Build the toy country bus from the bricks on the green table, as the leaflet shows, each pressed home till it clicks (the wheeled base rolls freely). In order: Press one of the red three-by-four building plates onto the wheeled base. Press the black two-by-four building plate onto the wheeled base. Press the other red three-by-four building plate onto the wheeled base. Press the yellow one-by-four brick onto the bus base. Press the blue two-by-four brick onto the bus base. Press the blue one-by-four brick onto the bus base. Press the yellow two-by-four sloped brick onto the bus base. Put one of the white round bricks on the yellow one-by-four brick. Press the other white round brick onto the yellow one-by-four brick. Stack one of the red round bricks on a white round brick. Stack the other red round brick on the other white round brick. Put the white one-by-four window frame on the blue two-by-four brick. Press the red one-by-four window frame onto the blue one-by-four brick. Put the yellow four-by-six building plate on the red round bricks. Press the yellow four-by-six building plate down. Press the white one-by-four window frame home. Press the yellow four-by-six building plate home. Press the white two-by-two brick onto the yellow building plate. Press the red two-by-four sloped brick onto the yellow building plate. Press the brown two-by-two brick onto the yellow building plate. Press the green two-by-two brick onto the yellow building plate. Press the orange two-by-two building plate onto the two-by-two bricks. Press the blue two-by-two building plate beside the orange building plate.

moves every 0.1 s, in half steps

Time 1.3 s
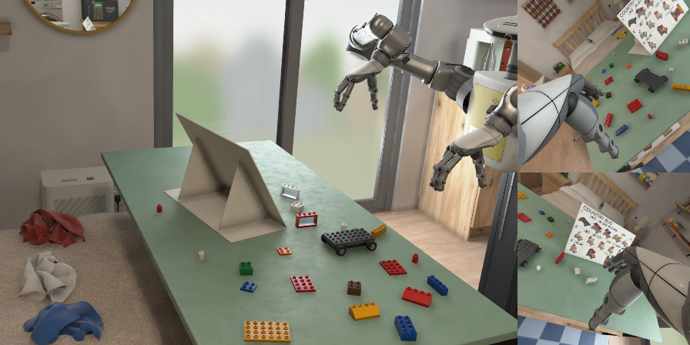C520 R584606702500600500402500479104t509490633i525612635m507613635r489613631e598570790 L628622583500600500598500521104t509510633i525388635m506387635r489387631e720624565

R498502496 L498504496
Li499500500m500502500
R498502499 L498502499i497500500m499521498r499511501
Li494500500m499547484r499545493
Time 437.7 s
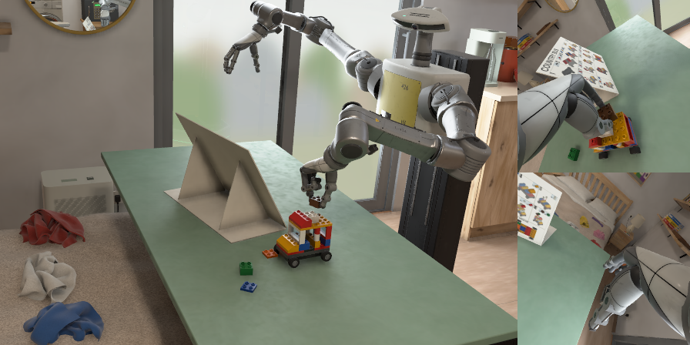C520 R493604819500600500407500463104t509490633i525612635m506613635r489613631e566573891 L547648607502600505563502422012t516467633i516426635m507452567r489454560e635616608

Lt514470488i505531488
L496504496501502499500t514470488
L497504497503508497500t514470488
L497506497503514497500t514470488
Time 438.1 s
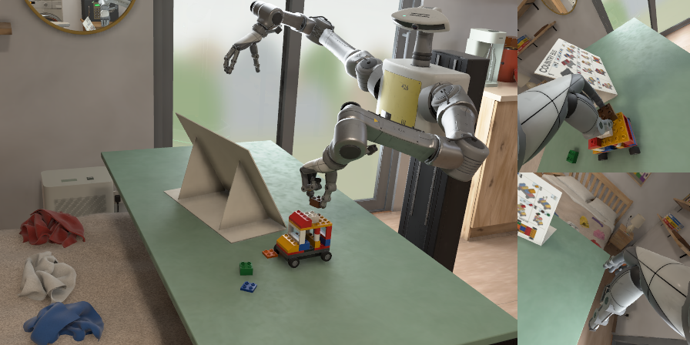C520 R493604819500600500407500463104t509490633i525612635m506613635r489613631e566573891 L548648607504600506560503420012t516467633i516426635m507452567r489454560e634616609

L497508497504520496500t514470488
L497508497504524496500t514470488
L496506496504526496500t514470488
L496506496504522496500t514470488
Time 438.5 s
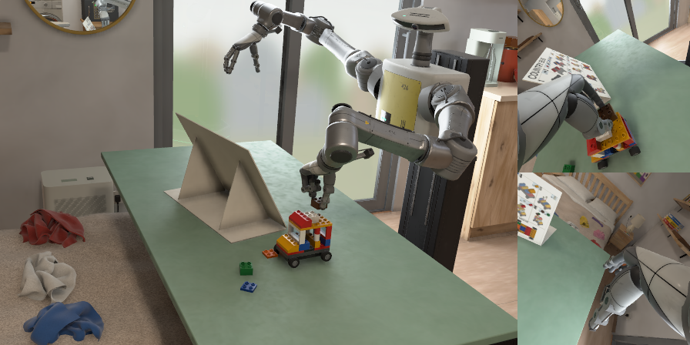C520 R493604819500600500407500463104t509490633i525612635m506613635r489613631e566573891 L548649607507599508547504412012t516467633i516426635m507452567r489454560e627616610

L496504496503516494500t514470488
L494504497502510496500t514470488
Lt514470488
L496504496500502500500t514470488
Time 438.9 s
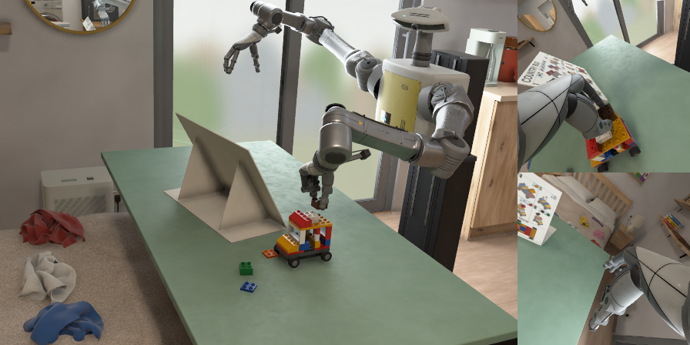C520 R493604819500600500407500463104t509490633i525612635m506613635r489613631e566573891 L548649608510599509539504408012t516467633i516426635m507452567r489454560e622616612

Lt514470488
Lt514470488
Lt514470488
Lt514470488
Lt514470488
Lt514470488
Lt514470488
Lt514470488
Lt514470488
Lt514470488
Lt514470488
L496508496t514470488i506531488
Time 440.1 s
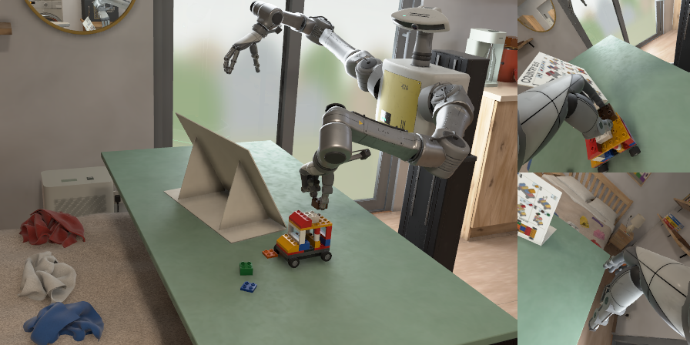C520 R493604819500600500407500463104t509490633i525612635m506613635r489613631e566573891 L548649608510599509539504408012t516467633i517426635m507452567r489454560e622616612

L499512496t514470488
L497516494t514471488i502534486
L496518496t514471488i496535483
L495520494t515471488i498535484
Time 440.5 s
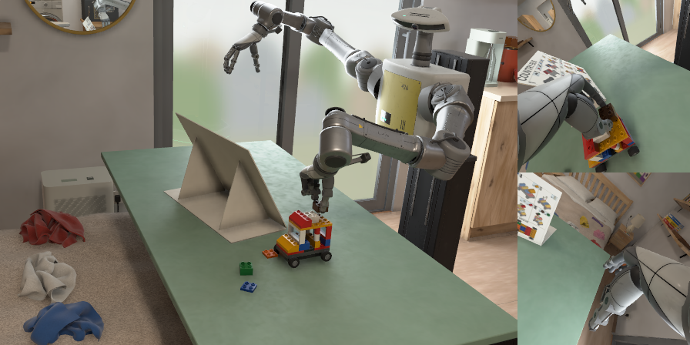C520 R493604819500600500407500463104t509490633i525612635m506613635r489613631e566573891 L549652608510599509539504408012t516468633i519427635m507452567r489454560e623617612

L495518494t515470488i503532487
L495516494t515469488i505529489
L496512496t515469488
L496508496t515469488
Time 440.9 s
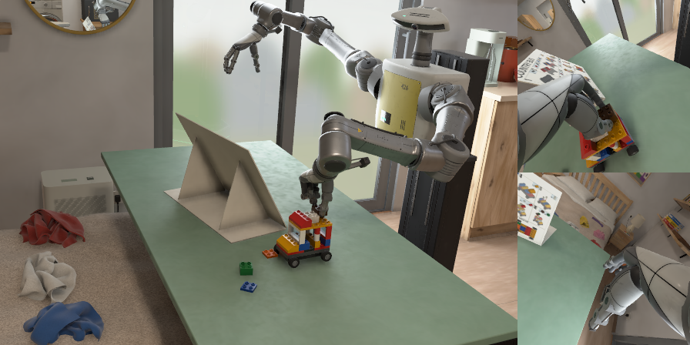C520 R493604819500600500407500463104t509490633i525612635m506613635r489613631e566573891 L549655608510599509539504408012t516468633i516427635m507452567r489454560e623618612

L495506494t515469488
Lt515469487i505530488
Lt515469487
Lt515469488
Lt515469488
Lt515469488
Lt515469488
Lt515469488
Lt515469488
Lt515469488
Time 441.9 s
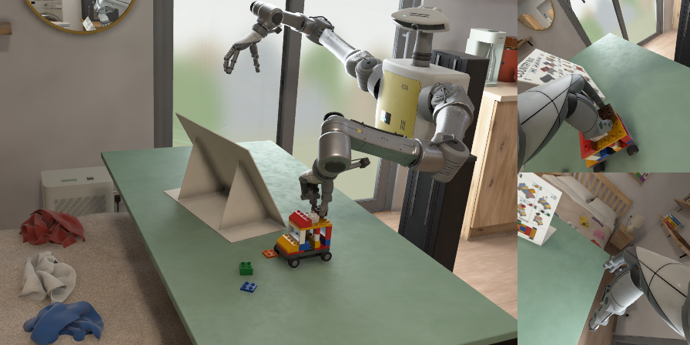C520 R493604819500600500407500463104t509490633i525612635m506613635r489613631e566573891 L548655608510599508539504408012t516468633i516427635m507452567r489454560e623618612

L494506497499498499500t515469488
L493506495500498497500t515469488
L493506495t515469487
L495506494t515469487
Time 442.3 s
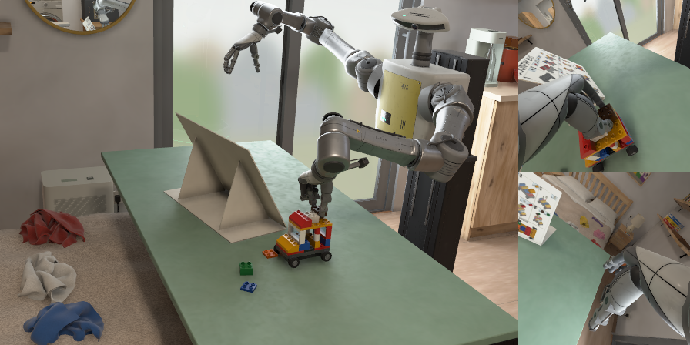C520 R493604819500600500407500463104t509490633i525612635m506613635r489613631e566573891 L548655608511599509540503408012t516468633i516427635m507452567r489454560e622618612

Lt515469488
L496504493t515469488
L495504494t515469488
L494504497t515469487
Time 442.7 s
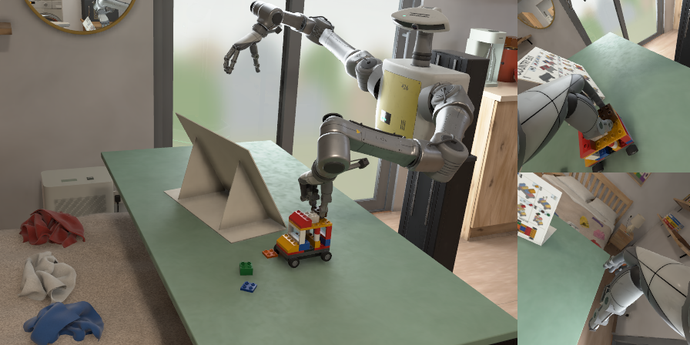C520 R493604819500600500407500463104t509490633i525612635m506613635r489613631e566573891 L548655608511599509540503408012t516468633i516427635m507452567r489454560e622618612

L493504498t515469487
L494506497t515469488
Lt515469488
L496506493t515469488
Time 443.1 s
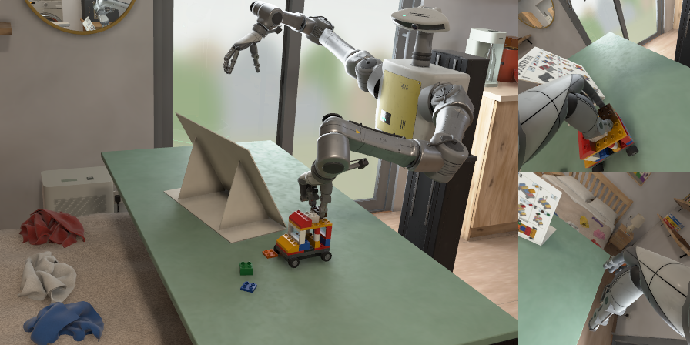C520 R493604819500600500407500463104t509490633i525612635m506613635r489613631e566573891 L548656608511599508540503408012t516468633i516427635m507452567r489454560e622619612

Lt515469488
Lt515470488
Lt515470488i506531488
Lt515470488
